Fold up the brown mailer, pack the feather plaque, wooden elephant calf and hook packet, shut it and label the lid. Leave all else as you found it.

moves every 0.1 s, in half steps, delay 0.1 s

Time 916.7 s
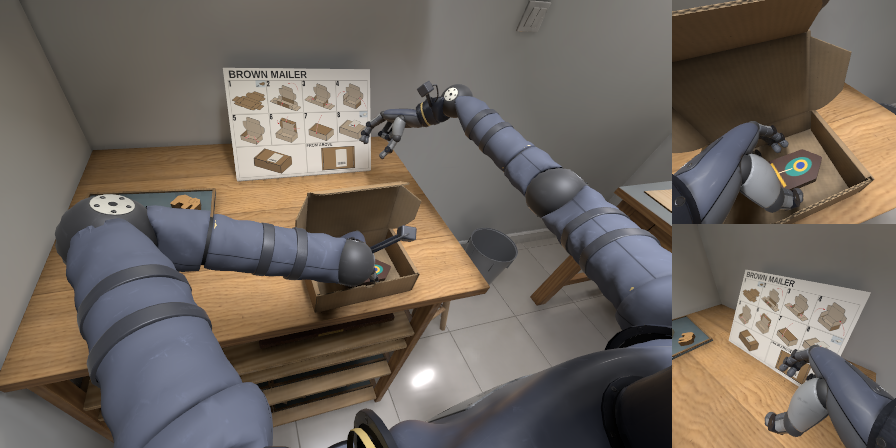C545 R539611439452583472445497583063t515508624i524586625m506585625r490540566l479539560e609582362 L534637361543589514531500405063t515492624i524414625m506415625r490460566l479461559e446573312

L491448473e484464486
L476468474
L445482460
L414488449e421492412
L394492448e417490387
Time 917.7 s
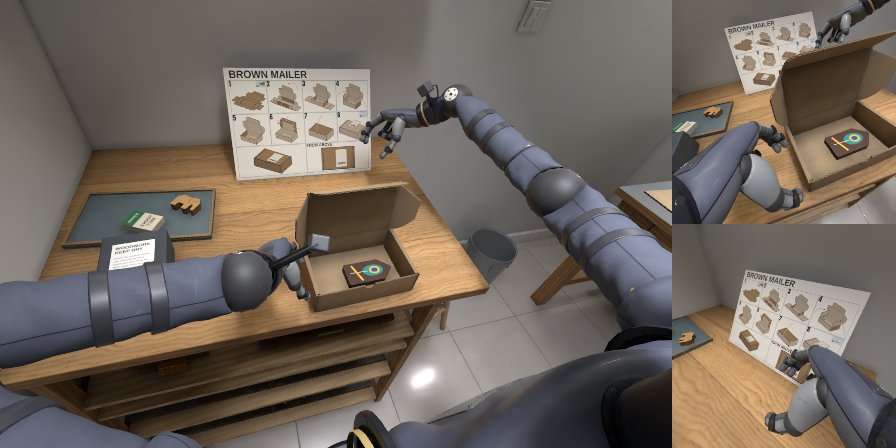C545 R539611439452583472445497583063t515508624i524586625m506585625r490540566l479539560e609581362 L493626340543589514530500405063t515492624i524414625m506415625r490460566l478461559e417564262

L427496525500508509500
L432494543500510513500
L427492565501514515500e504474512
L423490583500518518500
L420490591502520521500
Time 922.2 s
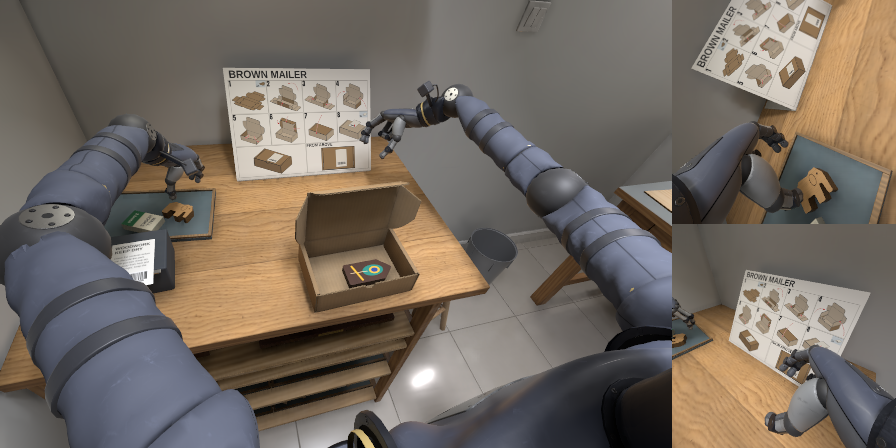C545 R539611439452583472445497583063t515508624i524586625m506585625r490540566l479539560e609581362 L424630406481598508464500407063t515492624i524414625m506415625r490460566l478461560e437570304

L500498500
hold
hold
L495512480500496500500
L489526463500492500500
L488530466500492500500
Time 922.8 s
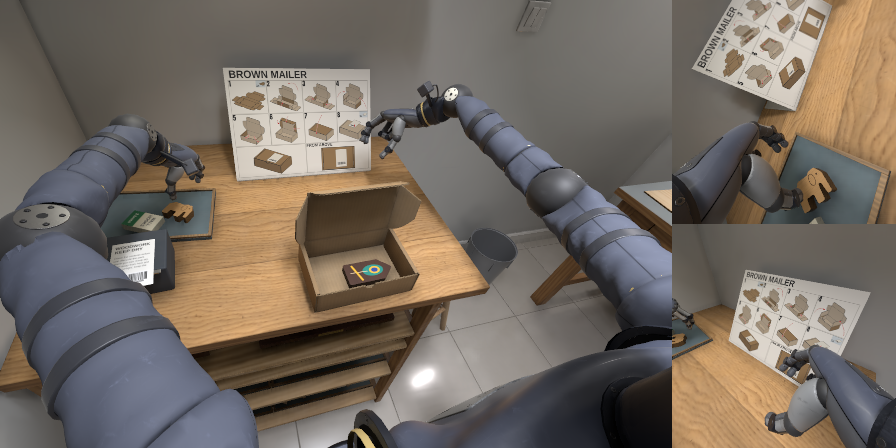C545 R539611440452583472445497583063t515508624i524586625m506585625r490540566l479539560e609582362 L423632403480598507466500406063t515492624i524414625m506415625r490460566l478461560e433569300

L491528478
L496530488
L500534496
L500536500500498500500
L499536498
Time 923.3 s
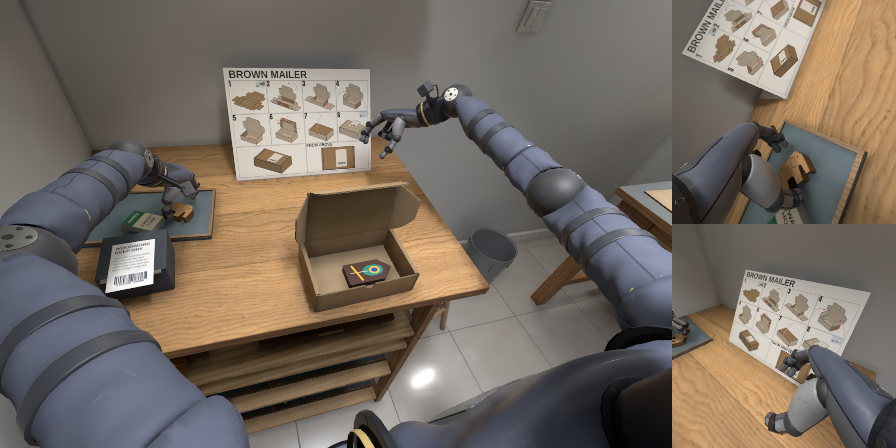C545 R539611439452583472445497583063t515508624i524586625m506585625r490540566l479539560e609582362 L422639399480598507469500405063t515492624i524414625m506415625r490460566l478461560e432572297

L502522499
hold
hold
L500498500
Lt500495500i500504500m500504500
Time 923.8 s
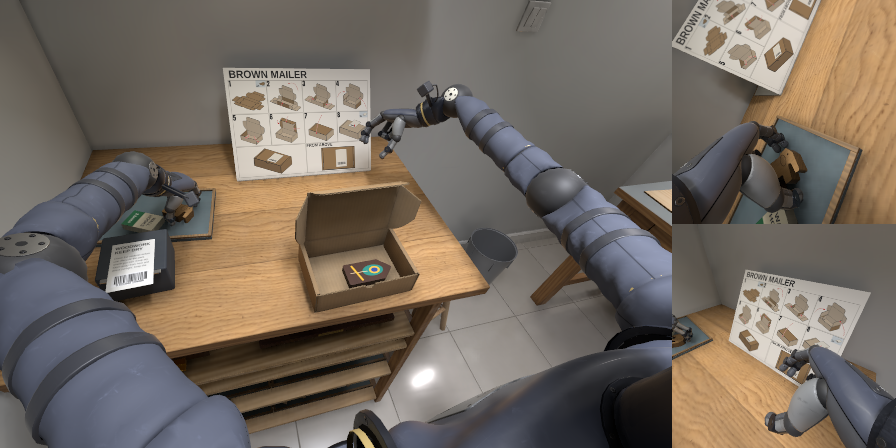C545 R539611439452583472445497583063t515508624i524586625m506585625r490540566l479539560e609581362 L422644398480598506469500405063t515492624i524414625m506415625r490460566l478461560e432575298

Lt500494500i500505500m500505500
Li500505500m500505500
Lt500495500i500505500m500505500
Lt500496500i500505500m500505500
Lt500496500i500505500m500505500
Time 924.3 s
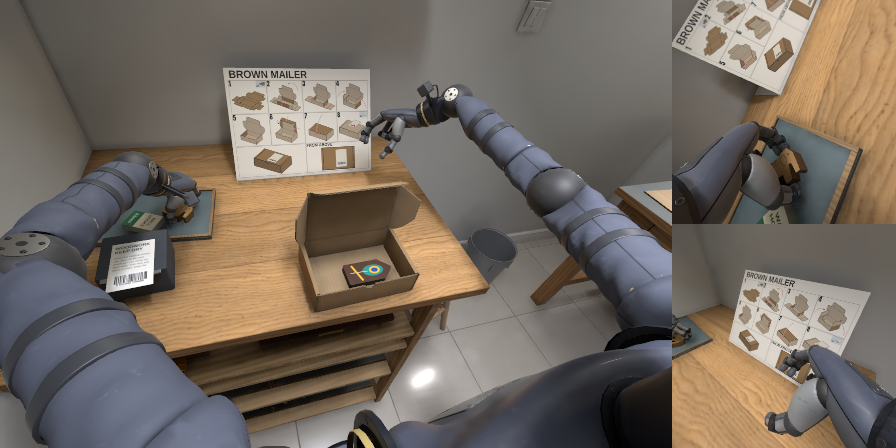C545 R539611439452583472445497583063t515508624i524586625m506585625r490540566l479539560e609582362 L422644398480598506469500405049t515485624i524421625m506421625r490460566l478461560e432575298

Lt500496500i500505500m500505500
Lt500496500i500505500m500505500
Lt500501500i501500500m500505500
Li500499500m500505500
Lt500496500i500503500m500501500
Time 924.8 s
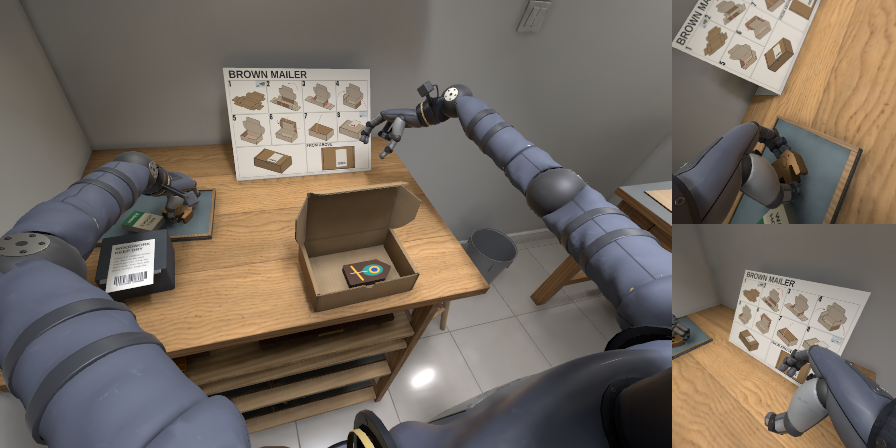C545 R539611439452583472445497583063t515508624i524586625m506585625r490540566l479539560e609582362 L422644399480598506469500405043t515484624i524425626m506429625r490460566l478461560e432575298

Lt501488499i499506499m500502499r500500498l500500498
Lt501481497i499509498m500505498r500500497l501500497
Lt501481496i499509498m500507497
Li499510498m499508497r500500497l501499497
Li499511498r500500497
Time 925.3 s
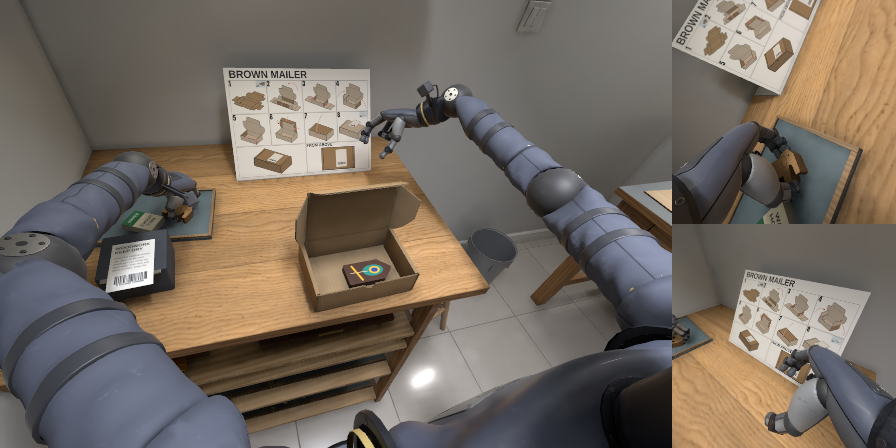C545 R539611439452583472445497583063t515508624i524586625m506585625r490540566l479539560e609582362 L422644399480598506469500405039t515481624i524426625m506429625r490460563l479461556e432575298

Ll500500498
Lm500508498r500500497l500500498
hold
Lr500499497l500499498
hold
hold
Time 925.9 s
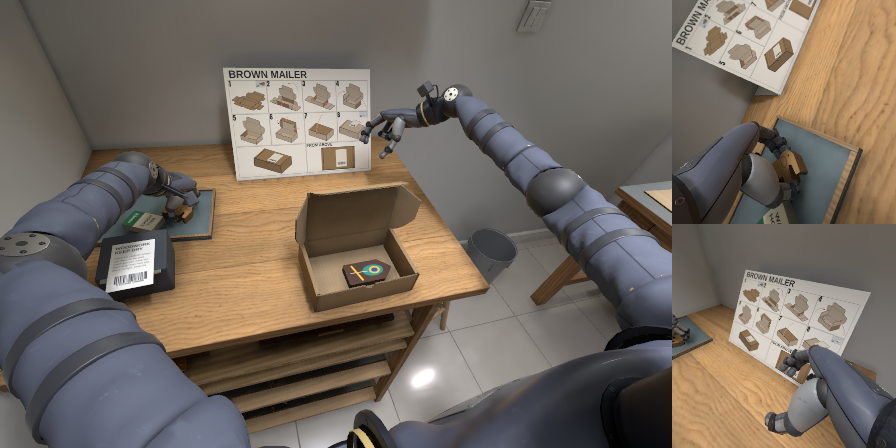C545 R539611439452583472445497583063t515508624i524586625m506585625r490540566l479539560e609582362 L422644398480598506469500405039t515482624i524426625m506429625r490459557l478459552e432575298

Lr500499499l500499499
hold
L500494500
L500468500r499499499e497474499
L500440500
L501428497
L501430497
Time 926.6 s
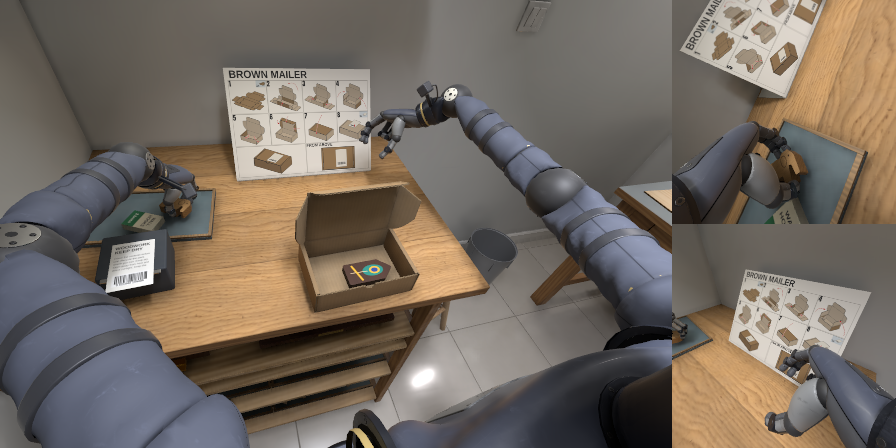C545 R539611440452583472445497583063t515508624i524586625m506585625r490540566l479539560e609582362 L422638399480598507469500405039t515482624i524426625m506429625r490458556l478458551e432570297

L504440496
L511454490500498500500
L522470480500492500500
L533482468499488498500e487458469
L558490445499482498500e483446457
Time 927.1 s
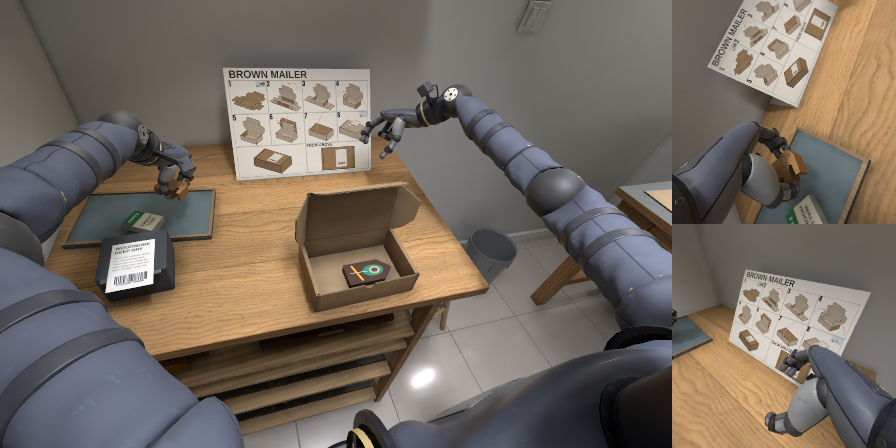C545 R539611440452583472445497583063t515508624i524586625m506585625r490540566l479539560e609582362 L425623395480598506473500404039t515482624i524426625m506429625r490458556l478458551e428559291

L576498424498476501500e478458446
L588500416500472500500e480474450
L590500416499470498500
L591500417499472498500
L593502416497472499500
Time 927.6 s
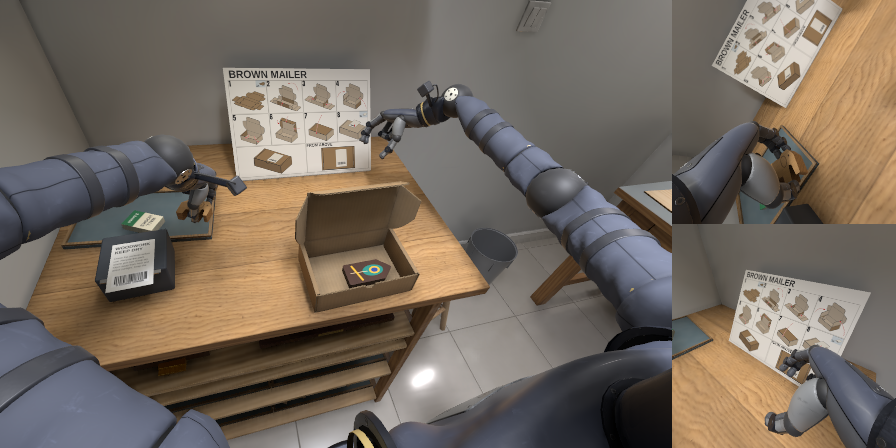C545 R539611439452583472445497583063t515508624i524586625m506585625r490540566l479539560e609582362 L445622377479598502494500400039t515482624i524426625m506429625r490458556l478458551e424552280

L592504415497474499500
L592506415498476501500e509488513
L592508415500478500500e516486528
L591510417497480499500e523488542
L585510429497482499500e531490554
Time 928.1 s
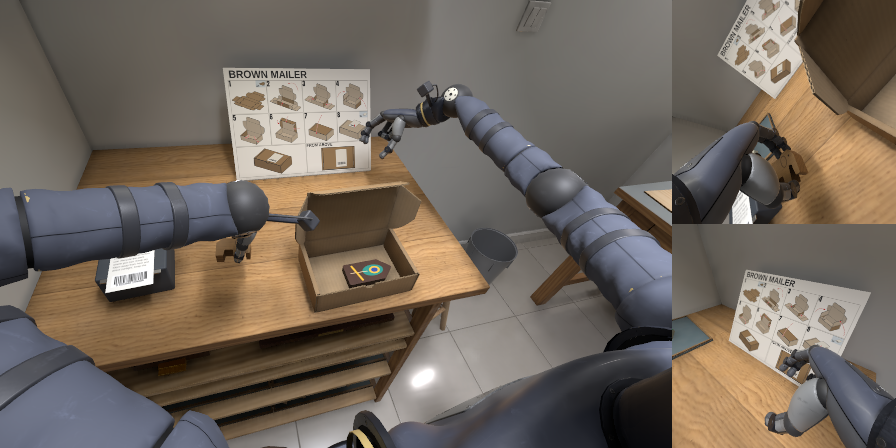C545 R539611439452583472445497583063t515508624i524586625m506585625r490540566l479539560e609581362 L470623353479598497518501402039t515482624i524426625m506429625r490458556l478458551e425549281

L579508443497484499500e540492563
L577508462497490499500e551492571
L578506482498494501500
L587504504498496501500
L597502521
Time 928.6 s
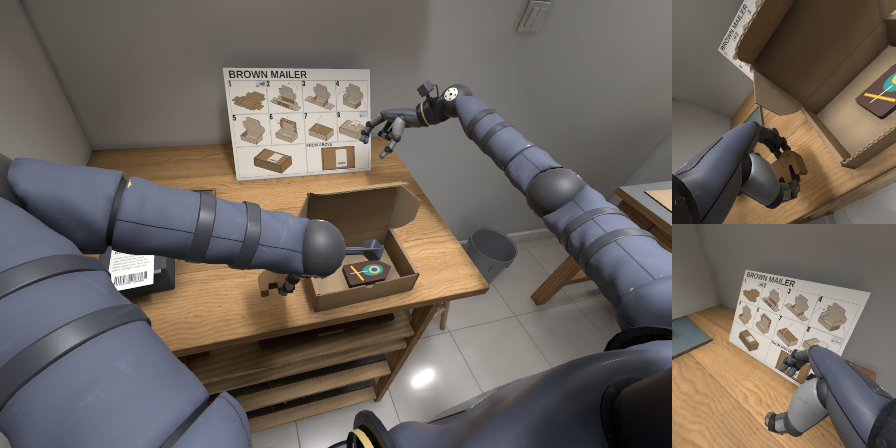C545 R539611439452583472445497583063t515508624i524586625m506585625r490540566l479539560e609581362 L492625340480598495529501404039t515482624i524426625m506429625r490458556l478458551e437547298

L597502530e589500577
L587502535e586498560
L565502542
L544504543
L521504530
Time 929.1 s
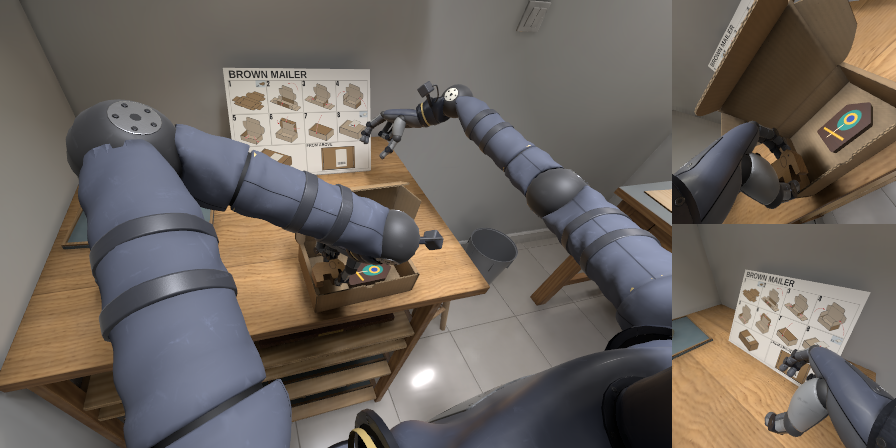C545 R539611439452583472445497583063t515508624i524586625m506585625r490540566l479539560e609582362 L517626350480598494530500405039t515482624i524426625m506429625r490458556l478458551e461548318

hold
hold
hold
hold
hold
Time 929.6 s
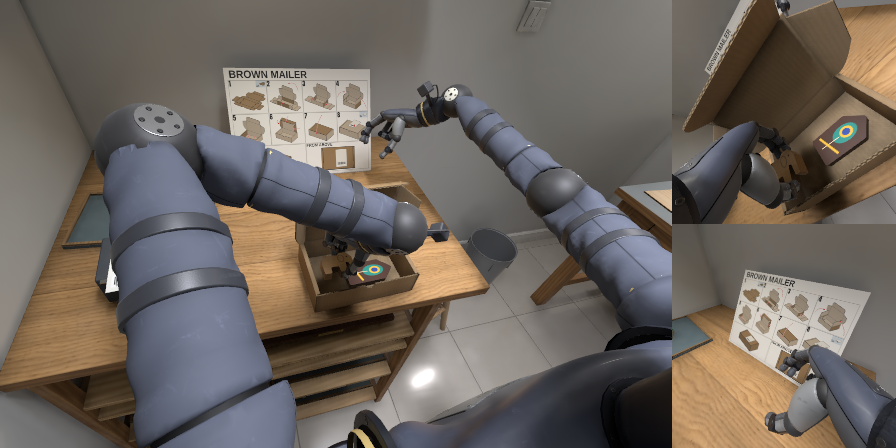C545 R539611439452583472445497583063t515508624i524586625m506585625r490540566l479539560e609582362 L518626353480598494530500405039t515482624i524426625m506429625r490458556l478458551e461548319

hold
L498502501
L498502501500498500500
hold
hold
L496522506
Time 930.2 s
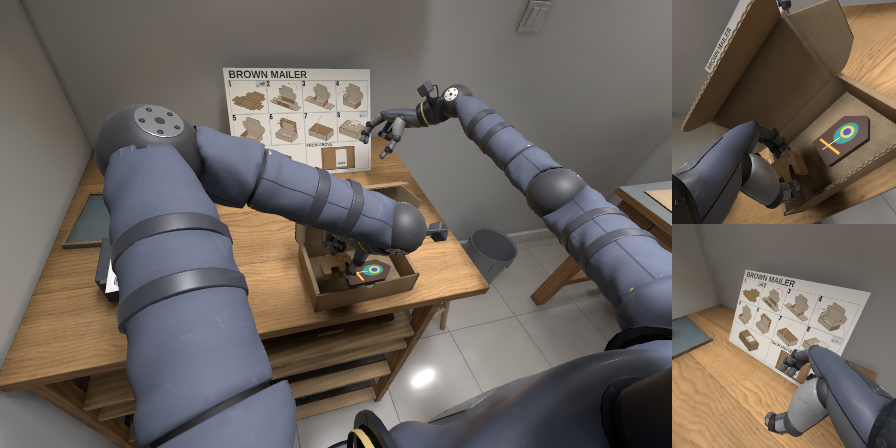C545 R539611439452583472445497583063t515508624i524586625m506585625r490540566l479539560e609582362 L518627353480598494531500405039t515482624i524426625m506429625r490458556l478458551e461549319

L494546514
L494556519
L495556518
L497550513e509524509
L498540505e508520507
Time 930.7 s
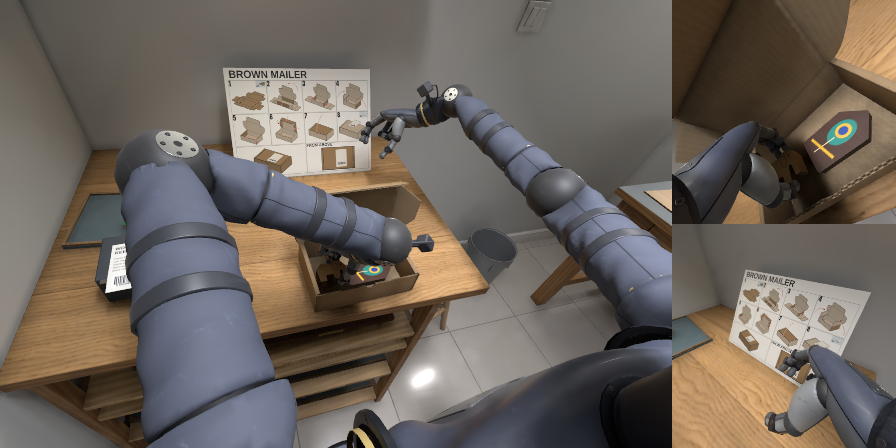C545 R539611440452583472445497583063t515508624i524586625m506585625r490540566l479539560e609582362 L517641357480598493531500405039t515482624i524426625m506429625r490458556l478458551e463557322

L499530503e500526504
L498522501e496528502
L500512500e498518501
hold
hold
